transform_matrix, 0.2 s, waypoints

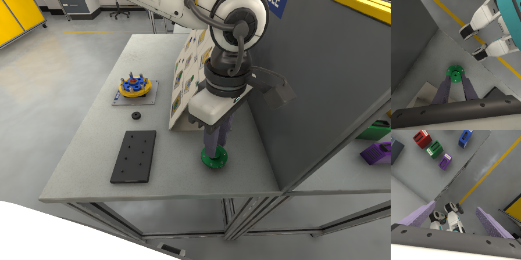R 310 -340 230, 0 0 -100, -64 -77 0, 128. L 374 35 68, 0 0 -100, -91 43 0, 32. Base. Head 15 49. Camera 145 21 387, 63 17 -76, 27 -96 0
right matrix: 0.767 -0.642 0.003 0.310 -0.642 -0.767 0.001 -0.340 0.002 -0.002 -1.000 0.230; gripper: 0.128
left matrix: -0.425 -0.905 0.001 0.374 -0.905 0.425 0.001 0.035 -0.001 0.000 -1.000 0.068; gripper: 0.032
base: 0.000 0.000 0.000
head: 0.269 0.862

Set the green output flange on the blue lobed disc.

right matrix: 0.774 -0.633 -0.004 0.310 -0.633 -0.774 0.003 -0.340 -0.005 0.000 -1.000 0.229
left matrix: -0.434 -0.901 0.001 0.373 -0.901 0.434 0.001 0.035 -0.001 -0.001 -1.000 0.068; gripper: 0.046
base: -0.001 0.000 0.000
head: 0.269 0.858
